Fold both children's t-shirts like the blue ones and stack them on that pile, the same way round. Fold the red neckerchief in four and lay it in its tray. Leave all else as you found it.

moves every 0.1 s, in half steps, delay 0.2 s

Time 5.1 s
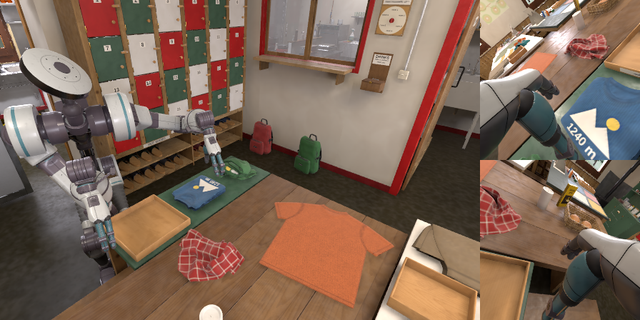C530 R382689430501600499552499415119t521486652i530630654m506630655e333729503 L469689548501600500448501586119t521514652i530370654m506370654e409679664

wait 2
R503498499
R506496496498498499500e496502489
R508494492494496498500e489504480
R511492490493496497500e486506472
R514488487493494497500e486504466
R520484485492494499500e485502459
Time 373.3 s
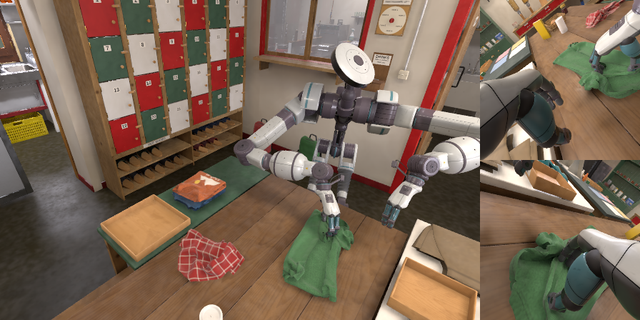C530 R607721476500600497507497400077t521510652i530608653m507607653e514682575 L663695460499600500570501571055t521479653i530405655m506404655e791622512

Rt500511502i500488502m499494502
R499502497t501514502i500486502m499492502
R500504496t501512501m500494501
Rm500496500
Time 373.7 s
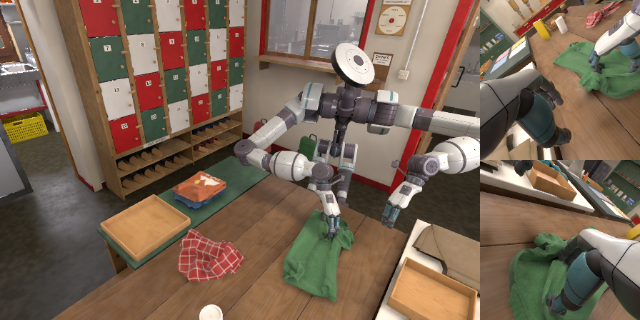C530 R607721476500600497507497400076t521511653i530606654m506609654e514682575 L663694460499600500570501571055t521479653i530405655m506404655e791622512

R499506497t500506500i500496500m500496500
R499506497m500496500
R499504497t500503500m500496500
R499504497m500496500
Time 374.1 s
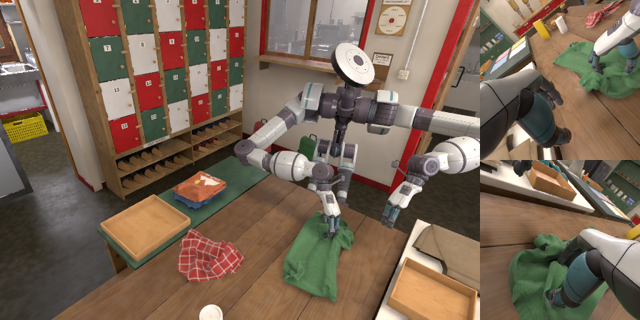C530 R607721475500600497507497400062t521519653i530599655m506604654e514682574 L663694460499600500570501571055t521479653i530405655m506404655e791622512

Ri500498500
Rt500501500
Rm500498500
hold
R498506499
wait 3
R500496500
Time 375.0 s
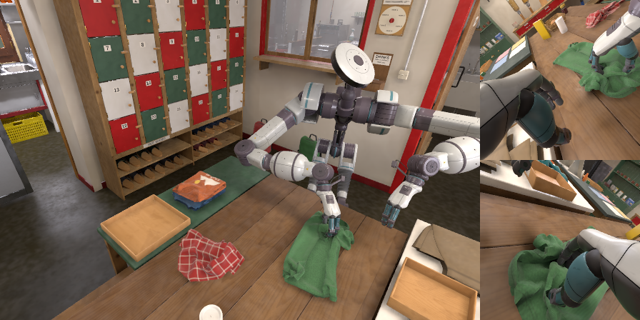C530 R607721474500600497507497400058t521520653i530596655m506600654e514682574 L663694460499600500570501571055t521479653i530405655m506404655e791622512

R500484500
R500464500
R500446500m500499500
R500438500t500497500i500502500
R499442497500502500500t500494500i500506500m500503500e495470482
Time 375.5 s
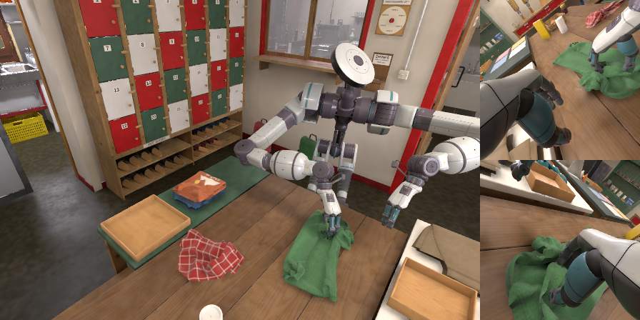C530 R607718474500600497507497400057t521520653i530596655m506599654e514681573 L663695460499600500570501571055t521479653i530405655m506404655e791622512

R496456489500506500500t500493500m500504500
R490468478502510501500
R484476462503512499500t500498500
R475476446503512499500
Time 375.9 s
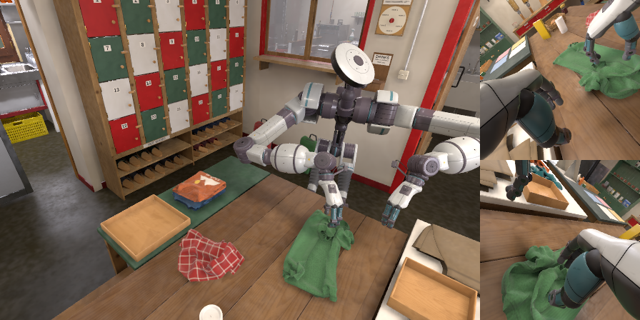C530 R607707474500600497506497400063t521517653i530600655m506600654e513675570 L663695460499600500570501571055t521479653i530405655m506404655e791622512

R468480432502512501500e513480469
R468484423502512501500e517480466
R466486418500512500500e519482465
R466490418500512500500e521484466
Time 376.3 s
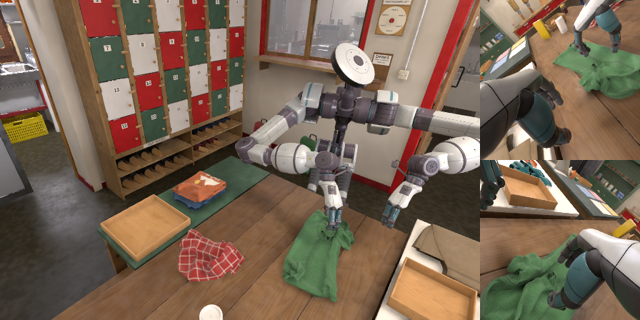C530 R603701465501600499497499400068t521514653i530602655m506602654e516672564 L663694460499600500570501571055t521479653i530405655m506404655e791622512

R469494421499512502500
R473496425499514502500
R478500430499514502500
R482500431497516501500
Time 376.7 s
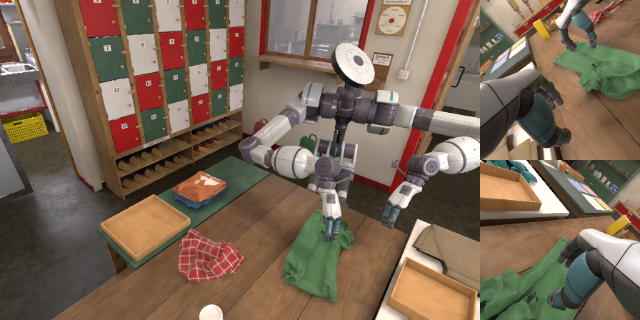C530 R595699446501600500487500401068t521514653i530602655m506602654e521669556 L663694460499600500570501571055t521479653i530405655m506404655e791622512

R483500434497516501500e530488465
R484502432497516501500e533486464
R484502430497516501500e538486462
R486504431497516501500
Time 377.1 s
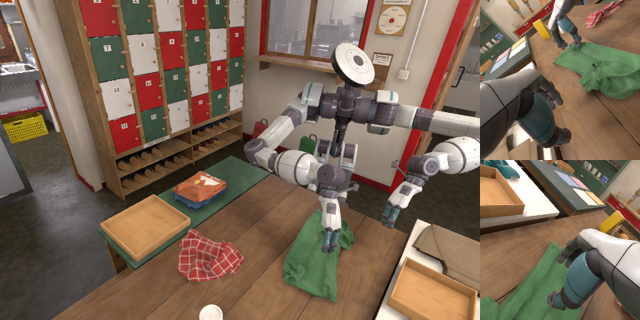C530 R591699432501600501476501403068t521514653i530602655m506602654e528667548 L663695460499600500570501571055t521479653i530405655m506404655e791622512

R490504437497514501500
R492506447497512501500
R495504461497508501500
R495502476497506501500
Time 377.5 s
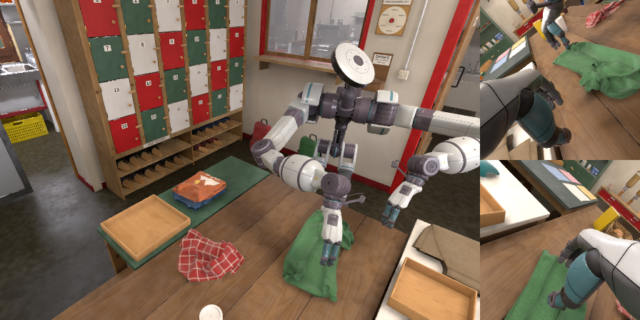C530 R588699417501600501466501406068t521514653i530602655m506602654e537664540 L663695460499600500570501571055t521479653i530405655m506404655e791622512

R498500490
R499500497
hold
R500502500500500500500
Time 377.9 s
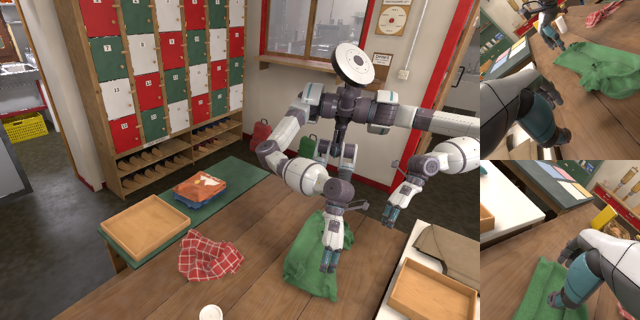C530 R587700411501600500461500408068t521514653i530602655m506602654e541663537 L663695460499600500570501571055t521479653i530405655m506404655e791622512

R503502499t500502500i500498500m500498500 Lt500497500i500502500m500502500
R508500497i500499500m500499500 L496502498501498498500m500501500
R513500495500502500500t500506500i500497500m500498500 L489504495501496498500t500494500i500504500m500502500
R524504491499504497500t500502500m500498500 L476508490499494497500t500498500i500502500m500503500
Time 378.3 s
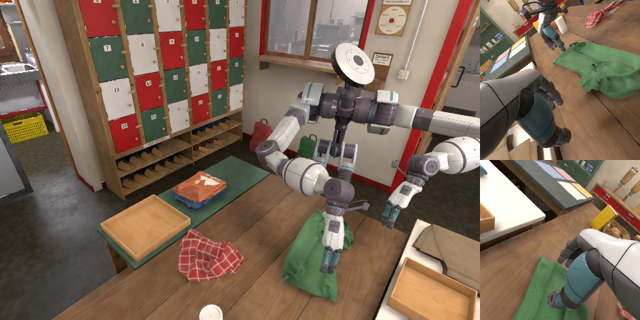C530 R587700411500600500461500408067t521514653i530601655m506602654e541664537 L663695460499600500570501571053t521478653i530406655m506405655e791622512

R537508485499506497500t500503500e526500485 L465514485497490497500t500498500i500503500m500502500
R543514481497506497500t500499500e532502481 L457520484495488496500t500501500i500500499m500502500
R545516480497508497500e537504481 L453526482496486494500
R541522481497508497500 L455528483496486494500i500499500
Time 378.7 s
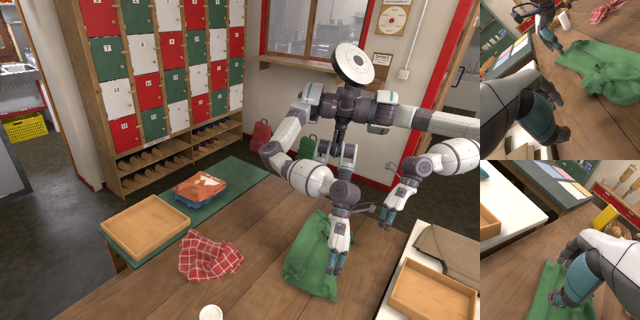C530 R592701410502600499459500409061t521518653i530599655m506600654e545664535 L659696458501600499567500574047t521475653i530408655m506408654e786621507

R536522476497508497500 L454528485496486494500e440496452
R528528475497506497500e524506491 L458534486495490496500e440500457
R524530474496504494500e531512489 L460538487493496495500
R517538475496504494500e530520496 L464544487494498493500
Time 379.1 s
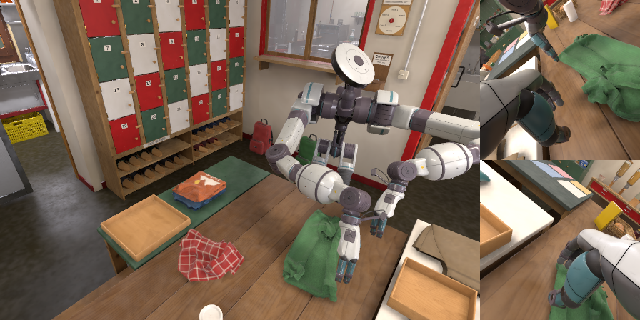C530 R601705405504600498454500411062t521517653i530599655m506600654e553665531 L649702454505600498559499581047t521476653i530408655m506408654e773621497

R517542475494502493500e527522498 L464544489494500493500
R509548484494500493500e513526506 L465544496496500494500
R501538494494500493500e500526511 L464532502496500494500
R484526506494500493500e479524519 L465522511496500494500
